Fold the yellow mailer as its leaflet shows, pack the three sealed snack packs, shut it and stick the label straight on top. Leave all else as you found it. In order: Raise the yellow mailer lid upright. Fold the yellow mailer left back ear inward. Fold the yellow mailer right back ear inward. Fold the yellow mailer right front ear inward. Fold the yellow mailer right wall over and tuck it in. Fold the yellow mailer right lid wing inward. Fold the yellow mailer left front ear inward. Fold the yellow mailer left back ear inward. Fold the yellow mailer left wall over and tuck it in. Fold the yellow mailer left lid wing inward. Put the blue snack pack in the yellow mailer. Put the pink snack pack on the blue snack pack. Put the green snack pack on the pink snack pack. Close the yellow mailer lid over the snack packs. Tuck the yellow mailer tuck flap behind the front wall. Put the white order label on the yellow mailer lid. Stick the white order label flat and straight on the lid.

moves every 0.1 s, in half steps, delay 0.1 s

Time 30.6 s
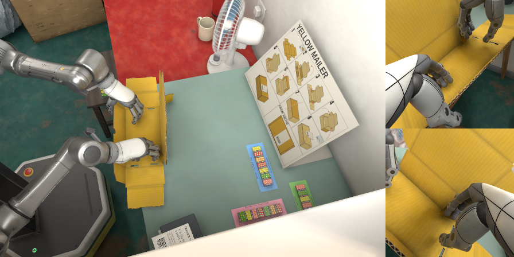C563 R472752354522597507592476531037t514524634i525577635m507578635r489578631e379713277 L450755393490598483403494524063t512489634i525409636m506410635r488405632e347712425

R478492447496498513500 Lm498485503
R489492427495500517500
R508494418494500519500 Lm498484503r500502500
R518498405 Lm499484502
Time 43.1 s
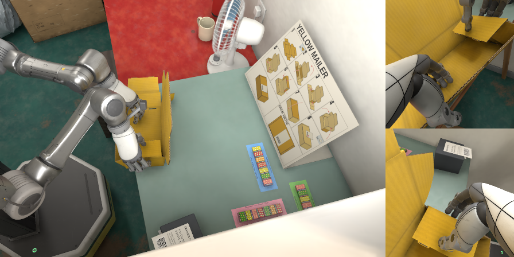C563 R473742351526594523513520403048t513518634i525582635m507582635r489583631e395712308 L452755393491598484403495524062t512488634i525410636m507411635r489409631e347713425

R497500494t500501500i500501500m500501500r500501500 L500510500497498506500t501495500i500504500m500504501r500505500
R498492490 L504514498495496512500t501492500i500507500m500507501r500509500e523494513
R499488486 L504516498498498514500t500500499i500510500m500509501r500511500e531492523
R499486486 L503516500501500514500t500501500i500511500m500510501r500512501e532492524
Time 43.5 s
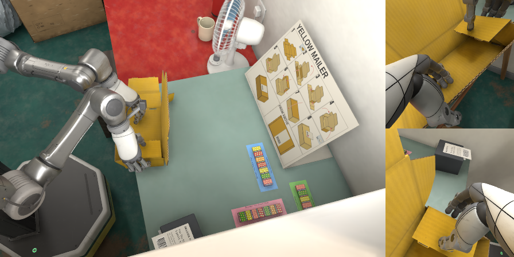C563 R473741351526594522513519403049t513518635i525583635m507583635r489584631e395711308 L453755393489598482403493523057t512487634i525413636m507414635r489411631e350712426

R501490490 L501516499502500515500t501488499i500505499m499501500r500506501e530494517
Rt500500499 L499516499502502515500t502470496i499510498m499504499e530496509
R499498499 L499516499502502515500t504455489i499516495m499506497
L501516499501502517500t503463489i499516496
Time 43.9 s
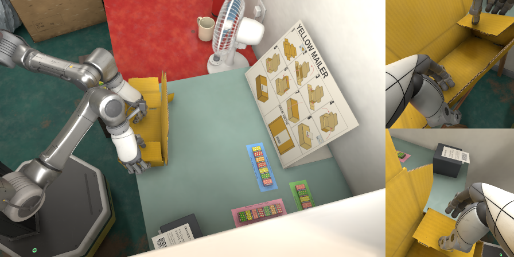C563 R473739349526594522513519403048t513519634i525583635m507583635r489584631e396711307 L455755393483597483404487524042t514480633i524423635m507421634r490418631e355711430

L503516497501500517500t503468488i499516495m500512497r499503501
L504516496501500517500t502474491i499508498m500510499r498507501
L503520497t501480494i500502501m500506501r498510502
Rt500499500 L501524499t500491497i501493503m500499502r499511502
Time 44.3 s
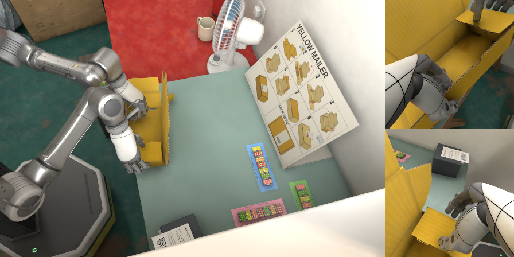C563 R473739349527594522513519403048t513519634i525583635m507583635r489584631e396712307 L455755393476596485405480525010t516464632i523443629m506432631r490420629e361710431

Rt500499501 L499524499t499496499i501490504m500496502r499508502
Lt499500500i501490503m500495502
L494520500t499501501i501493502m500495502
Lt499500500i500495501m500494502
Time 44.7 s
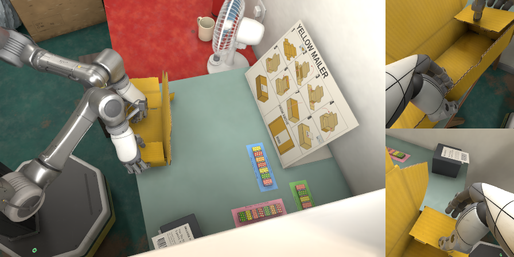C563 R473739348527594522513519403049t513518634i525583635m507583635r489584631e396711307 L456756392474595485406478525020t515470633i524434634m506433633r489433629e362710430

Lt499500501i500496501
Lt499501500m500493503
R500502500
Lt500501500i501496501
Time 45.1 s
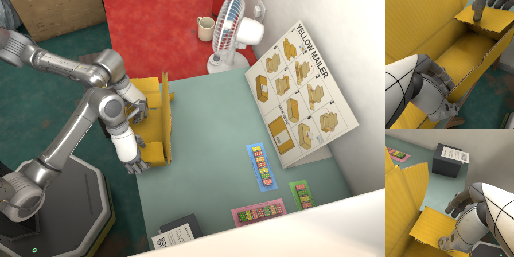C563 R473739348527594522513519403049t513518634i525583635m507583635r489584631e396712307 L456756392474595485406478525024t515473634i524431634m506433632r489434629e362710430

hold
Rt500500499 Lm500493503
Li500496501
hold
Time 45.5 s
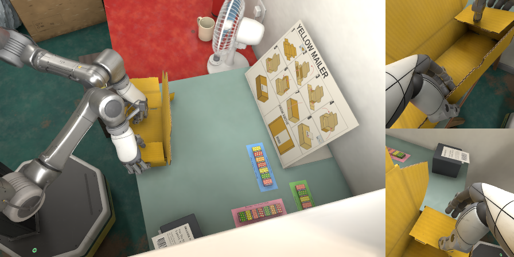C563 R473739348527594522513519403050t513518634i525583635m507583635r489584631e396712307 L456756392474595485406478525026t514475634i525431634m506433632r489434629e362710430

hold
R500504506 L492518503493500505500t500501500
R502508513 L490518505490500505500i500495501
R503508514e513496501 L492518506487500505500
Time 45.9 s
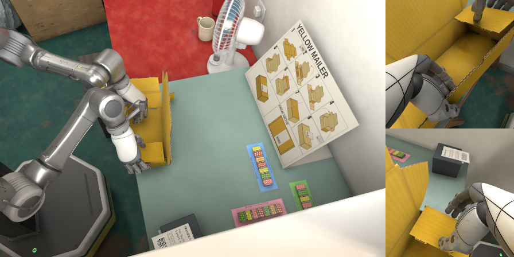C563 R473740349527594522513519403050t513518633i525583635m507584635r489584631e396712307 L456756392474595484406479526027t514475634i524430634m506433632r489434629e362710430

R502510513t500501501e518496495 L492518506487500505500t500499500
R502518504494500500500 L490518505487498505500
R501526499489498500500 L490518505487498505500
R503530497489498500500 L490518505485500505500
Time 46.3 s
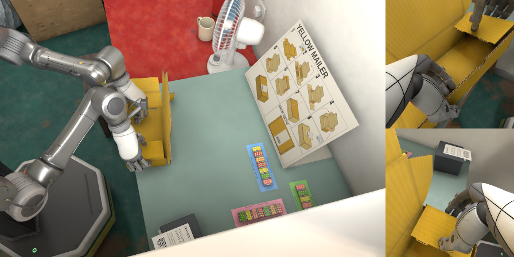C563 R474743351526595519513516402050t513518634i525583635m507584635r489584631e398711307 L456755392475594477405482527031t514476634i524426635m506432633r489435628e361709432

R501530496 L490520505487500505500
R500522497497500500500 L490520505492500506500
R499512499
hold
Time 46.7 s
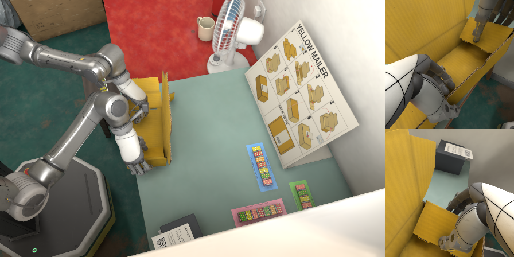C563 R474748350526595515514512402049t513518634i525583635m507584635r489584631e398711307 L457755393476593471405484528031t514476634i524426635m506431633r489435628e360709433

hold
hold
R501504499i500497500m500496500r500496500
R501510499i500495500m500495500r500495500
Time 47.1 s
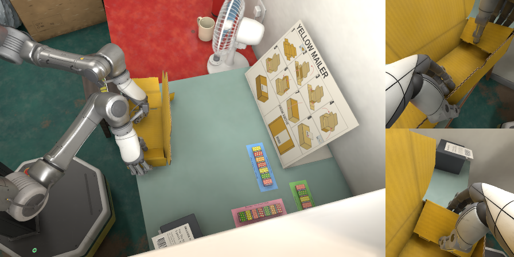C563 R474749350526595515514512402049t513518634i525583635m507584635r489584631e398711307 L457755393476593471405484528031t514476634i524426635m506431633r489435628e360709433

R501514499497500500500m500495500r500495500
R503514497i500495500m500495500r500495500
R503512497497502500500i500495500m500495500r500495500
R501512496m500495500r500495500
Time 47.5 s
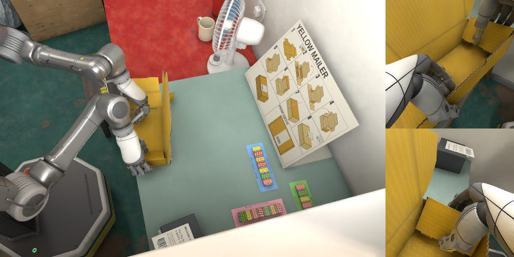C563 R475751350526596514514511402044t513518634i525578635m507578635r489579631e398711307 L457755393476593471405484528031t514476634i524426635m506431633r489435628e360709433

R500508497i500495500m500495500r500495500
R500504494i500495500m500495500r500495500
R500502494m500495500r500495500
R500500494i500495500m500495500r500495500
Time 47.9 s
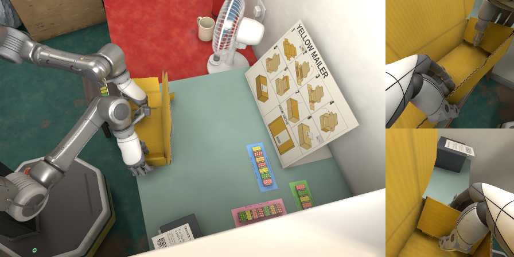C563 R475753349526596513513510401038t513517635i525572635m507572635r489572631e398711307 L457755393476593471405484528031t514476634i524426635m506431633r489435628e360709433

R500500494507498501500i500495500m500495500r500495500
R500500494514496499500m500494499r500495500e493504475
R500498494518494501500t501506500i499500500m500499500r500495500
R500498494518494501500t502522496i498493497m499496498
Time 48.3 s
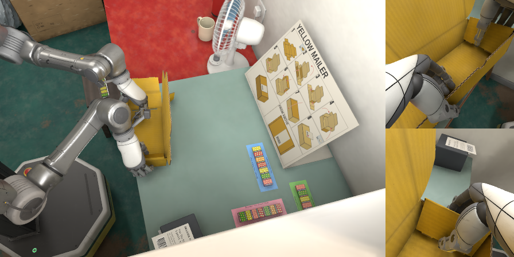C563 R475753348526595518514515402035t513516635i525567636m507567636r489566632e397711304 L457755393476593471405484529031t514476634i524426635m506431633r489435628e360709433

R501498496517494502500t504538490i498484494m499492496r500495498
R501498496517494502500t505544484i497479491m499488494r500492497
R501498496518496501500t502530488i498481491m500488494r500491496
R501496496518496501500t501528488i497478491m500486495r500493497
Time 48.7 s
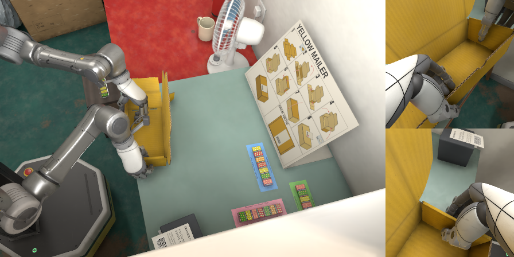C563 R475753347523592532518528406011t516536632i524562634m506563634r489562631e394712299 L457755393476593471405484528031t514476634i524426635m506432633r489436628e360709433

R500494497518494501500t501529488e493502472
R499494499517494502500t501529488m499487496r500496499e499500469
R499494501513496501500t501530487i496481492m499486495
R499494501506500500500t501531486e502500489
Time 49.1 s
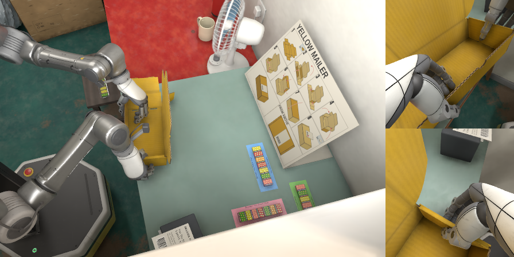C563 R475753346521588543521539410008t516535632i525558633m507561634r489558629e393713293 L457755393476593471405484528031t514476634i524426635m506432633r489436628e360709433

R497492503490504499500t500531486r500496499e520498499
R497492506477506498500t500531486e529496516
R497496509472508498500t500531486r500496499e528494531
R496498510467508497500t499530487e519494547
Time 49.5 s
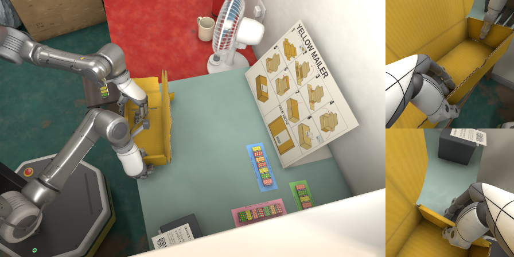C563 R475752346524592530518526405005t516536632i525557634m507558634r489557630e398712297 L457755393476593471405484528031t514476634i524426635m506432633r489436628e360709433

R496498510466510496500t500533486i495478491m498485494r500495498
R497498509467510497500t499532486i495478490
R499498507479506499500t499532486i495477489m498484493
R499500504490504499500t499532486i495477488r500494497
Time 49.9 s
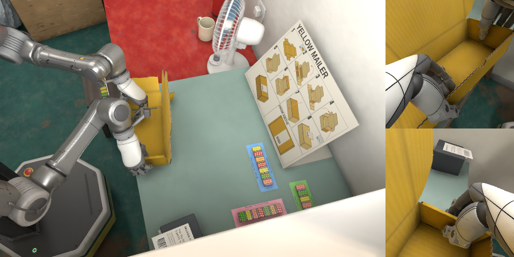C563 R475752346528596507512504401003t517537632i525557635m506557636r489558630e401711305 L457755393476593471405484528031t514476634i524426635m506432633r489436628e360709433

R499498501497502500500t498532486m499484491
Rt498532486m495485492
Rt498532485m497485491
Rt497532486m499484491
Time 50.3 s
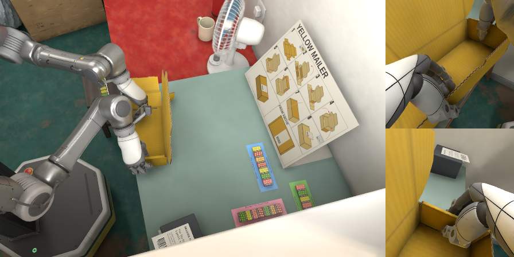C563 R475752347528596503510500401003t517537632i525556635m506557636r488557630e402710306 L457755393476593471405484528031t514476634i524426635m506432633r489436628e360709433

Rt497532486 L489518500t500499500r500496502
Rt496532485m502484490r501494498 L486502501t500502500i501496500m501490502r499491503
R497498503500500500500t496532486 L484488499t499508500i501489500m500486502r499481503
R494498500500496500500t496532486 L483488498500498500500t498513500i500484500m500486502r500477502
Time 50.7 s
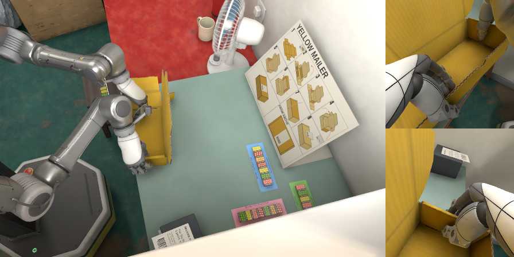C563 R475753347528596503511500401003t516537632i525556635m505557636r488557630e402710306 L456755393475592471406483528033t514476634i525425635m506429634r489434629e360709433

R491500497500494500500t495532486 L481494496506498497500m500486501r500480501
R491500495500492500500t495532485i494477487 L481500496508498494500m500490500
R493500496500490500500t495532485m501485491 L484502496508498494500r500491500
R493500496500490500500t494533485 L486502498508498494500
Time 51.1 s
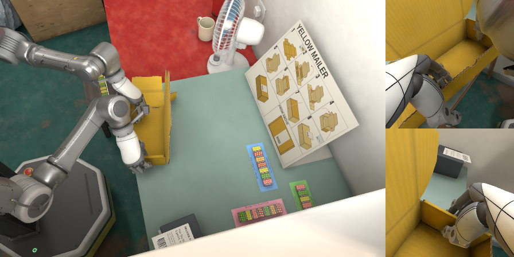C563 R474752347528596504515500401003t516536633i525556635m504555635r489554630e401711305 L453754393477594474405484526062t512488634i525410635m506411636r489410631e355710433

R493498496500490500500t494533485 L486502498508498494500r500497501
R493498496500490500500t494533485m498488493r500499500 L483502498511498494500
R493500496500492500500t493533485 L484502496511498494500
R494500497500494500500t493533485 L490510496r499502500
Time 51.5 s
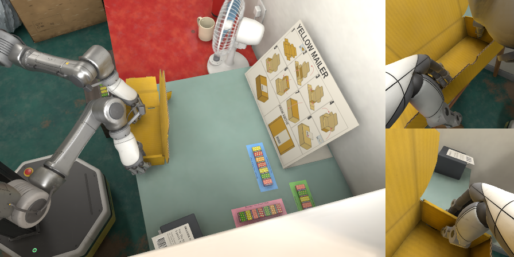C563 R473752347527596506522500402003t516536633i526556635m508554635r489554629e400711301 L450754393482596480404487524064t512489634i525409635m506409635r489405631e351711431

Rt493533485r500498499 L496518499
Rt493533485 L499524501r499502500
Rt493533485 L496530502
Rt493533485i494477487 L494530503
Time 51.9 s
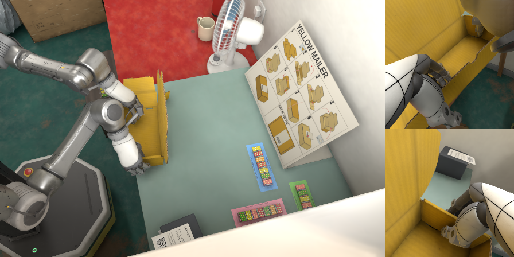C563 R473753346527596507524500403003t516536633i526556635m507554635r489553629e399711301 L450755393486597483403490523063t512489634i525409635m507411634r489408630e349711430

Rt493533485 Lm500495502r499498502
Rt493533485 Lm499494503r498498503
Rt493533485i495476487r500499500 Lm499492503r498497503
R500498500500500500500t497524491i496482491m499491495
R500498506510508501500t497509497i499494497m499497498 Lm499490503r497496503
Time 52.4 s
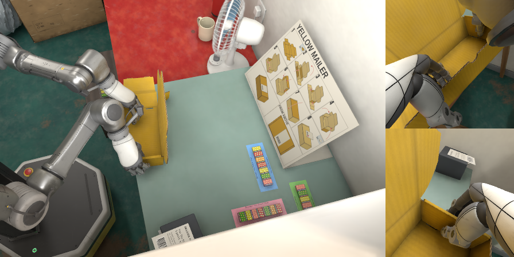C563 R473753346527596507524500403003t516536633i525556635m507554635r489553630e400711301 L450755393488598483403492523062t512489634i525409635m507413634r490410630e348711429

R499498510520516502500t500499500i501500500m500501500r500500499 Lm498489503
R499498510517512502500i500501500r500500499 Lr497495503
Rm500499499r500499499 L493528502m499488503
Rt500500499i499499499r500498499 Lm499487503r497495502
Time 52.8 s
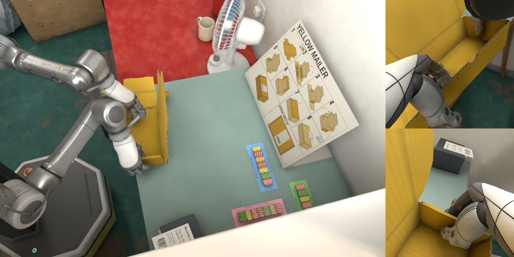C563 R472752347526596513516509402009t516534633i526559636m507559636r489558631e398711302 L450755392489598484403493523062t512489634i525409635m506413634r489410631e348711429

R500496508t500498499i499501499m500500498r500500499 Lm499486503
R500474506499496499500t499495500i500507499m500505499r500505499 Lr497494502
R500450506497490494500t499493501i500512499m500512499r500513500e511498488 Lm499485503
R500438503497486494500t499494501i500512498m499512498r500512499 Lm499484503
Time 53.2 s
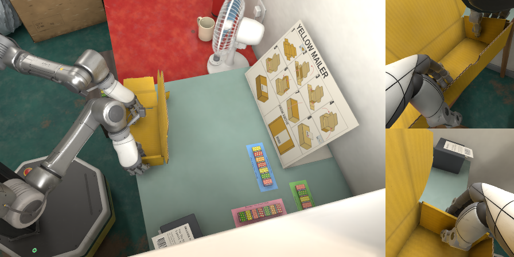C563 R472750347526595514517509402017t515529633i525563635m508562636r489561631e398712302 L450755392489598484403493523062t512489634i525409635m506412635r489410631e348711429

R501444496494486497500i500506500r500509500e504500493
R505464483489480503500t500499501i500500501m499501500r500502500e497502494 Lm499483502r497494501
R508488474482476508500e499502486
R505504480486482506500t500501500m500497501r500498501e501500484 Lm500482502
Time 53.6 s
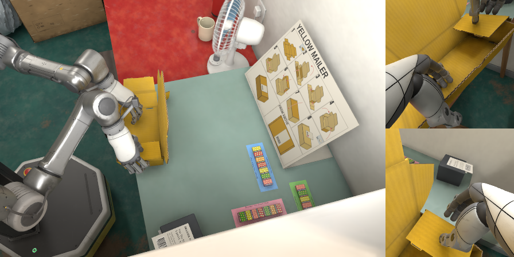C563 R472739345525596511532503405033t514523634i525572635m507573634r489573631e399711299 L450755393489598483403493523062t512489634i525409635m506411635r489409632e348711429

R502514489493492505500t501503500 Lr497494501
R501522493t501505500 Lm500482502
R501526496t501507500 L497530503m500482502
R500532494t501508499 Lm500482502
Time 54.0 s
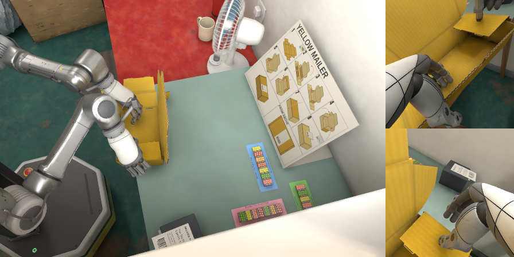C563 R473739344523597510537501407034t514520635i525571635m507571635r489571631e399711298 L449755393489598483403493523063t512489634i525409635m506410635r489408632e348711429

R501536493t502509499 Lm500482502
R503538491t502509499 Lm500482502
R503534491t502510500
R503522491t502510500 Lr497497501
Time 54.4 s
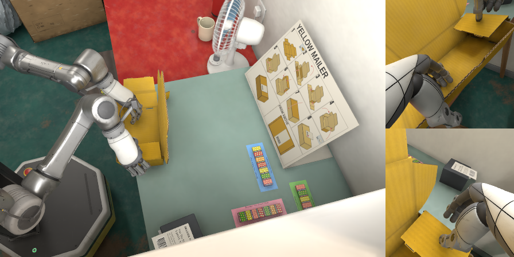C563 R472739344523597512537502407032t514522634i525571635m507571635r489571631e398711298 L449755393489598483403493523064t512489634i525409635m506409635r489406632e348711429

R503510491t502511500 Lm500482502
R503506491t502511499 Lr496498501
R503506491t502512498
Rt502511498 Lm499480502
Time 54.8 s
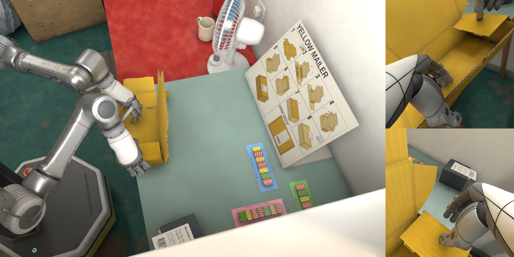C563 R472739344522597510537502407030t514524635i525571635m507571635r489571631e398712299 L449755393489598483403493523063t512489634i525409635m507410635r489407631e348711429

hold
hold
Rt501506499 Lm500479502
Rt501505499 Lr496498501
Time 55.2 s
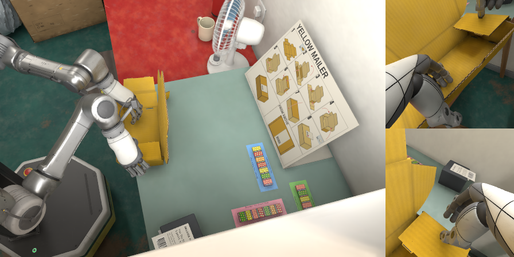C563 R472738344522597509537500407025t515529634i525571635m507571635r489571631e399711298 L449755393489598483403493523063t512489634i525409635m506410635r489407631e348711429

R506512497t501504499
R506516497497500500500
R507520495t501503499
R507524495 Lr497499501
R507528495t500502500
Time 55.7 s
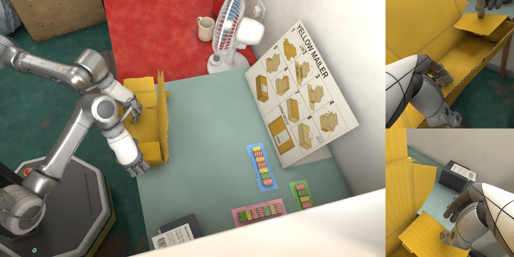C563 R472739344522597509538500407026t515529633i525571635m507571635r489571631e399711298 L449755393489598483403493523064t512489634i525409635m506409635r488406631e348711429

R507534495 Lr498500501
R507538495t500501501 Lr498501501
R507542495t500500501
R508544494t500499502 Lr499502501
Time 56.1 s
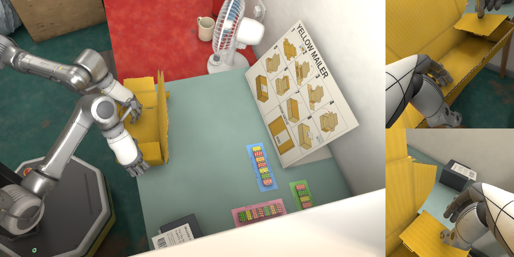C563 R472739344522597510538501407024t515530633i525571635m507571635r489571631e398711298 L449755393489598483403493523064t512489634i525409635m507408635r488406631e348711429

Rt499497502 Lr499503501
R510534493
R510516493t499495503e507500493 Lr499504501
R508506494t499495503 Lr499504501
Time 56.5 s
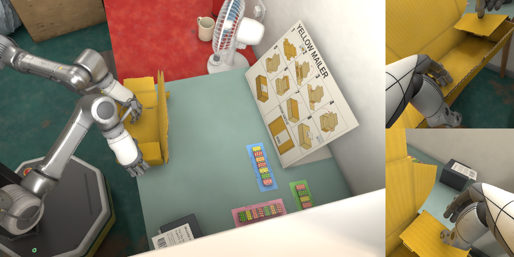C563 R472739344522597511538502407025t515530633i525571635m507571635r489571631e398711298 L449755393489598483403493523064t512489634i525409635m507409635r488406631e348711429

Lm499480502
Lr499503501
R503510500t500499500 Lr499502501
hold
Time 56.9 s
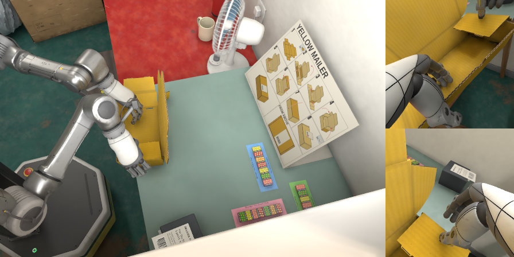C563 R473738343522597509538500407028t514526635i525571635m507571635r489571631e399711298 L450755393489598483403493523064t512489634i525409635m507409635r488408631e348711429

R504506504499504499500t499495499i500503500m500504500r499504500 L497528500496500513500t501497500i500504500m499498502r500504500
R506498514503508500500t499491499i500507500m500507500r499507500e494500527 L501528501495502514500t501493500i500507500m500505501r500507500
R505496518506512500500t498486499i500510500m500510500r500510500e490500537 L501526501492502517500t502490500i500510500m500510501r501510500
R502498515507512498500t498484499i500510500m500510500r500510500e488500530 L500522503492502517500t500501500i500505500m499504501r500505501
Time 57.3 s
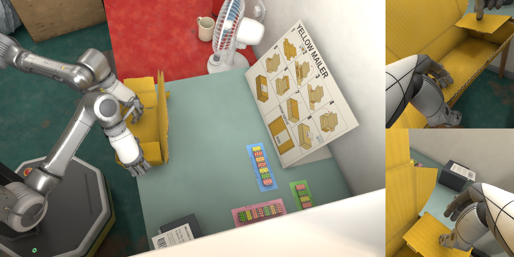C563 R474738345522597510534502406039t514521634i525575635m507575635r488576631e399711300 L451755393487597481403492524056t513486634i525414635m507414634r488412630e349711430

R498500511507512498500t498487499 L496522502492502517500i500504500m499504501r500504501
R495502509507512498500t499491499 L496520502491502516500t500494499i500503499m499501500r500505501
R495504509506512500500t500501500 L496520502491502516500t502475496i499512498m499505499r500506501
R497504509506512500500t501507501 L496518502491502516500t504460490i499519495m499509498
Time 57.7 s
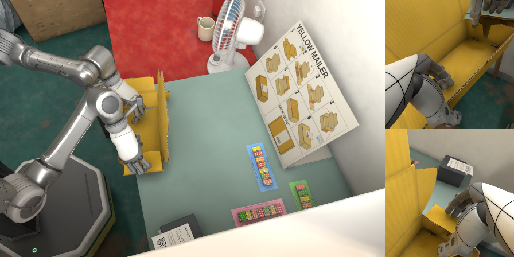C563 R473738348524596513524507403062t511506633i525584636m507584635r489584631e396711307 L452755393482595476404488526043t514479633i524422635m507419634r489417629e353710432

R497504509507512498500t501510501 L496518502491502516500t503464489i499518495m499509498
R496504510507510498500t501508500 L494520500491500513500t502475492i499512497m500509499r499505502
R496504507506508500500t501506500 L496520499t501484496i500502501m500504500r499509502
L497522497496500510500t500493499i501494504m500500502r499511502
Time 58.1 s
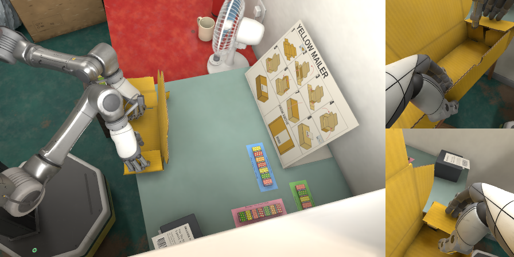C563 R473738350526595515518511402052t513515634i525584636m507584635r489585631e395711310 L452755393479594472405487527017t516468632i523440630m506429633r490418629e355710433

Lt499497500i501491504m500497502
Rr500498500 Lt499499500i501492502m500496501
Lt499500500i500494501
Rr500498500 Lt499500500m500497501
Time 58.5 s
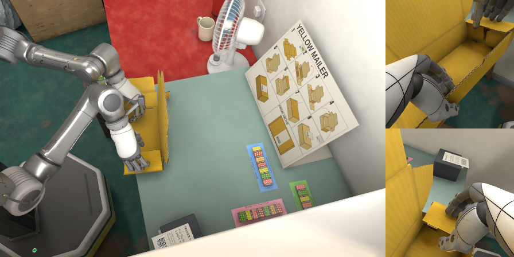C563 R473738350525596515516511402050t513518634i525584636m507584635r489585631e395711310 L453755393478593472405486528028t515473634i524431634m506426634r490426629e356710434

R499506504 Lt499501500i500497501
R498514511e507500495 Li501497501
R498526514e511500488 Lt500501500m500498501
R499542510r499497501e506502484
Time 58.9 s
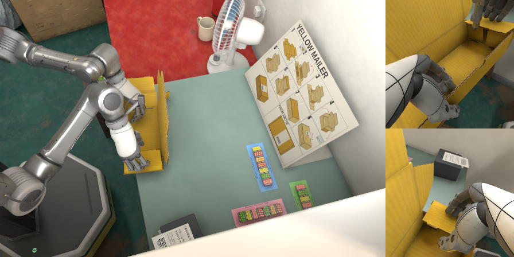C563 R472739350526596514516510402050t513518634i525584636m507585635r490586630e396711310 L453755393478593472405486528033t514476634i525427635m506425634r490427629e356710433

R499554507m499498501r498496502e497504486 Lm500498501r499502502
R499560507m498497502
R500560508r497493503 Li500499500
Rm497494503r497491503
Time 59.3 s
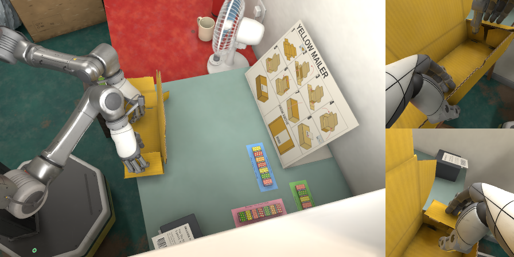C563 R472744349525596510516506402055t513518634i525584636m508594635r490594632e398711308 L453755393478594472405486528035t514477634i525426636m506426634r489430629e356710433

Rm497486502r497485501
Rm499494500r499490500
Rm501500499 Lt500499500
Rr500498499 Lm500495502
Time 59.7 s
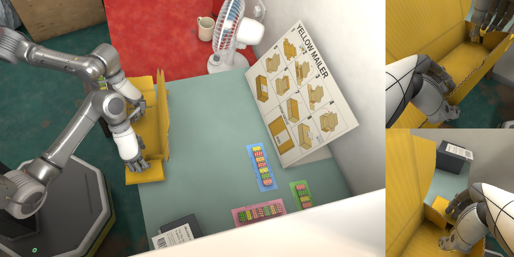C563 R472748352525596515517511402048t513518634i525584636m505581636r487579633e396711308 L453755393477593472405485528035t514477634i525425636m506427633r489433629e356710433

Rm501502499r500500499
R500500497r501502499
Rm500501500r501505500
R500500497r501506500
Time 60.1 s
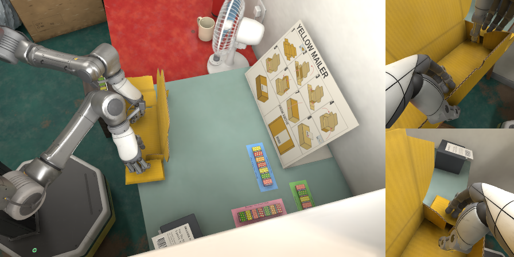C563 R472748351525595516517512402049t513518634i525584636m506583635r488579631e396711308 L453755393477593472405485528035t514478634i525425636m506427633r489432629e356710433

Rr501506500
hold
Rt500502500i500498500m500498500r500498500
R501506499t501505500i500495500m500495500r500495500
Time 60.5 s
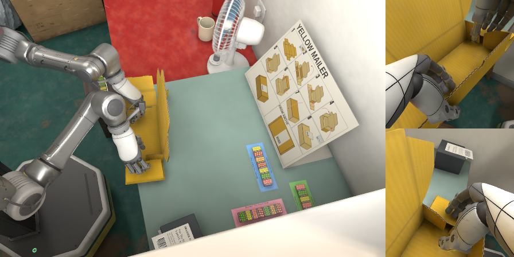C563 R472748351525595516517512402049t513518634i525584636m506583635r489585631e396711307 L453755393477593472405485528035t514478634i525425636m506427633r489432629e356710433

R501510499499502499500i500495500
R501514499t501505500i500495500m500495500r500495500
R500514497t501504500i500495500m500495500r500495500
R501514496499500501500t501504500i500495500m500495500r500495500
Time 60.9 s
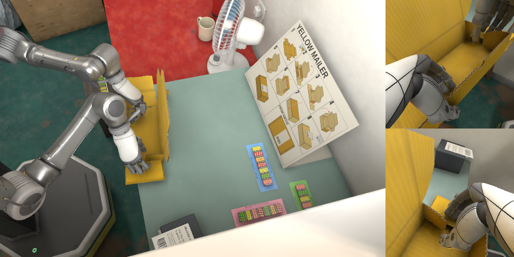C563 R473750351526595514516511402038t514523634i525578636m506578635r489580631e396711308 L453755393477593472405485527035t514478634i525425636m506427633r489432629e356710433

R503512497t501504500i500495500m500495500r500495500
R503508497499500499500t501504500i500495500m500495500r500495500
R500504494t501504500i500495500m500495500r500495500
R498502493t501504500i500494500m500495500r500495500
